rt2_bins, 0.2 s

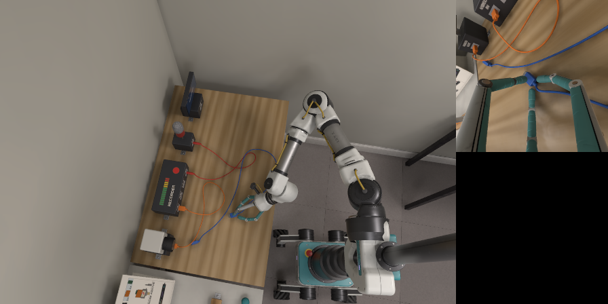R 480 -191 17, 67 23 -71, -67 -22 -71, 23, tips 0 -18 200, 16 9 200, -16 9 199. Camera 454 59 1619, 5 -32 -95, -100 -4 -4

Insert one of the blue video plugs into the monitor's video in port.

0 128 128 126 128 128 128 220 128 128 128 128 128 128 128 128 128
